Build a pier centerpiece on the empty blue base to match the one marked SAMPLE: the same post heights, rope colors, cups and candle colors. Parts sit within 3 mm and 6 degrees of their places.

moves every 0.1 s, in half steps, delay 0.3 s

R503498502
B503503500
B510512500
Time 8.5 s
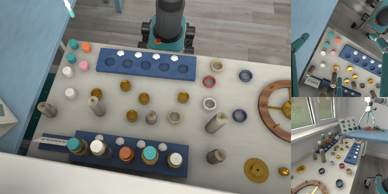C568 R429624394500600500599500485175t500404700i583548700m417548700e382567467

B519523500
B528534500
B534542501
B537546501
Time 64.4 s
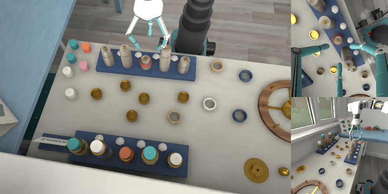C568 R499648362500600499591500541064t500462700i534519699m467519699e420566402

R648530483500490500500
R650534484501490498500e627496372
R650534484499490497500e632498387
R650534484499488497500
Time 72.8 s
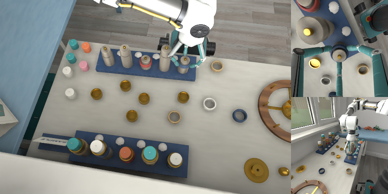C568 R532675358500600500593500538045t500471699i524514699m474515699e451568362

Rt500503499i496498499m504497499
Rt500499500i501500500m499500500
R502498504500502500500t500499500i501501500m499501500
Rt500498500i501501500m499501500
R503494502t500498500i502501500m498501500
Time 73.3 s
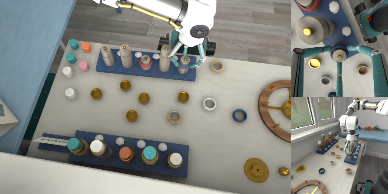C568 R532675358500600500592500539047t500470699i525515699m473515699e451568362

R502484501t500495500i506503500m495503500
R502468501t500494500i507504500m495503500
R509442501500498500500e497468512
R521422504500496500500e502452511
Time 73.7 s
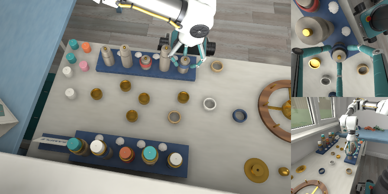C568 R532674358500600500593500538052t500468699i527516699m471517699e451568362

R543428506500494500500t500499501
R567452510500494500500t500499501
R592496512502492501500
R612530510500492500500
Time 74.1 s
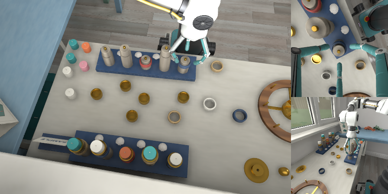C568 R534665358500600500592500539064t500462699i533519699m467519699e451563363

R625554513500492500500
R628566515500492500500e637542431
R616578515500492500500
R598584513498492499500
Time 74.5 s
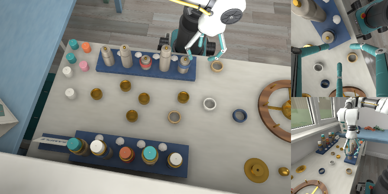C568 R548665360500600500590500543064t500461700i533520699m467519699e463561356

R567576510
R538558508
R515534502
hold
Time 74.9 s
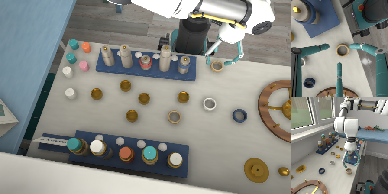C568 R566677362499600501588501547064t500461700i533520699m467519699e486568345

R502504501
hold
hold
hold
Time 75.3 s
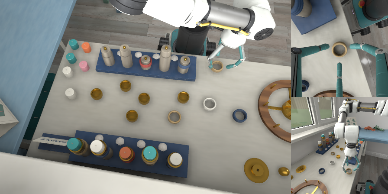C568 R569683362500600500588500547064t500461700i533520699m467519699e491574343

R502518501
R502534501t500503500i498499500m502499500
R502542501t500505500i496497500m504498500
R502534501500498500500t500507500i494496500m506496500
R503520502m504498500
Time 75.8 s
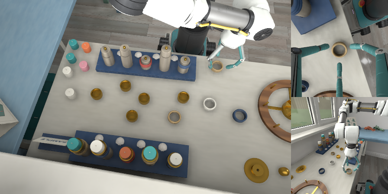C568 R569685362500600500588500547064t500461700i533520699m467519699e491574343

R502510501500498500500t500505500i496498500m504498500
Rt500504500i496498500m504498500
Rt500501500i499500500m501499500
R502498501t500505498i494496498m506496498
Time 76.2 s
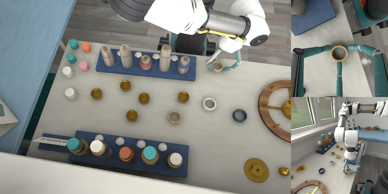C568 R569690362500600500588500548051t500469700i528516699m472516699e492578343

R502494501t500510497i488493497m512492497
R501484503500502500500t500513497i485491496m516490496
R501466503
R494432501e480454509
R486400500500504500500e466432516
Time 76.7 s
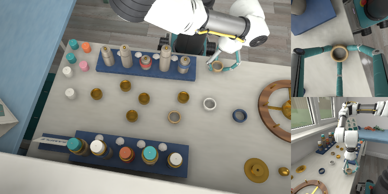C568 R569690362500600500588500548046t500471699i525515699m474516699e492579343

R467376500
R447370502502506501500
R423378501502506501500
R405390501502506501500
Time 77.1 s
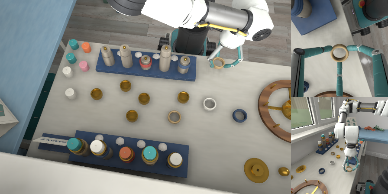C568 R568682362500600500588500547045t500472699i525515699m474516699e490572344

R386406500500506500500
R374420500499506502500
R367432500501506503500e354474601
R362442500501506503500e356486614
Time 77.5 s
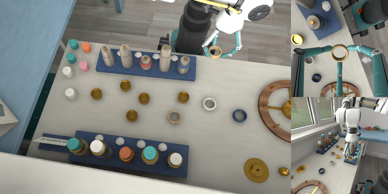C568 R557662362500600500590499544045t500472699i525515699m474516699e474560351

R361454499
R365464499502504501500
R387488502502504501500
R419508500501504503500
